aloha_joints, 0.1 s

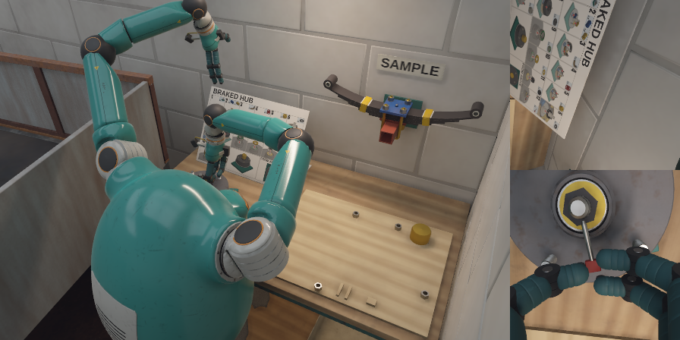R joints 110 4 -77 77 -79 80 -108, 307 216 141, -5 9 -99, 92 40 -1, 4, tips 0 -14 130, 12 9 131, -12 6 129. L joints 149 80 -118 88 -72 79 57, 517 356 439, 48 10 -87, 76 44 47, 126, tips 0 86 138, 12 -85 140, -12 -86 139. Torso joints 486. Base. Camera -404 -648 1010, 57 55 -61, 67 -74 -4
[2.598, 1.403, -2.062, 1.542, -1.257, 1.386, 0.998, 1.00, 0.000, 0.086, 0.138, 0.012, -0.085, 0.140, -0.012, -0.086, 0.139, 1.918, 0.065, -1.339, 1.349, -1.374, 1.398, -1.891, 0.03, 0.000, -0.014, 0.130, 0.012, 0.009, 0.131, -0.012, 0.006, 0.129, 0.486, 0.000, 0.000, 0.000]

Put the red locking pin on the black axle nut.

[2.598, 1.403, -2.062, 1.542, -1.257, 1.386, 0.998, 1.00, 0.000, 0.087, 0.139, 0.012, -0.084, 0.140, -0.012, -0.086, 0.140, 1.918, 0.064, -1.339, 1.349, -1.373, 1.398, -1.890, 0.00, 0.000, -0.011, 0.127, 0.012, 0.005, 0.129, -0.012, 0.006, 0.129, 0.486, 0.000, 0.000, 0.000]
